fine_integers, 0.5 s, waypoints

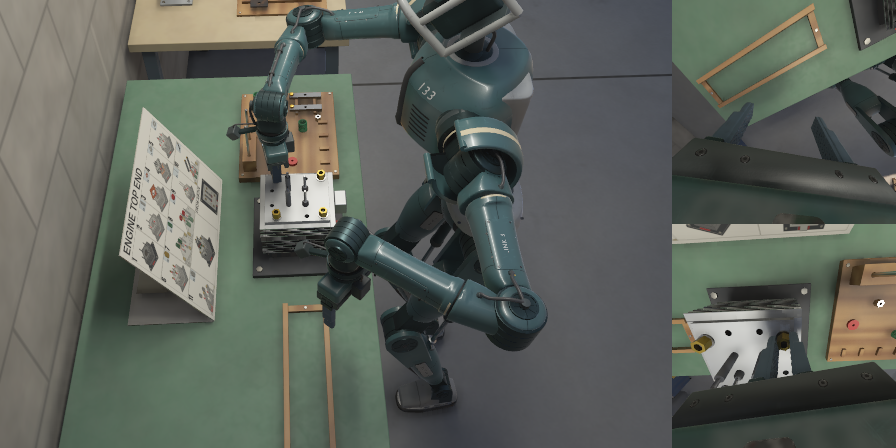R 433 -5 147, 0 0 -100, 18 -98 0, 16. L 300 396 212, 0 -1 -100, -66 -75 1, 82. Base. Camera 367 1119 1382, -4 -62 -79, -100 6 1
43294,-527,14698,-31272,-2862,-41,1620,30038,39560,21177,29342,-11006,61,8188,0,0,0

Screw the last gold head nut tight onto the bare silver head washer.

43222,-603,14744,-27664,14885,1,992,30015,39543,21144,29416,-10927,-12,8188,-32,30,2
